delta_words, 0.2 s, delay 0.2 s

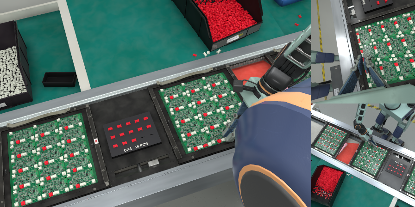R 167 840 547, -44 89 -14, -30 0 95, 7. Base. Camera 898, -4 78 62, 100 6 0

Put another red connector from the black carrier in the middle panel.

R left 2 down 2 near 1 tipright 2 close 2 B500500500
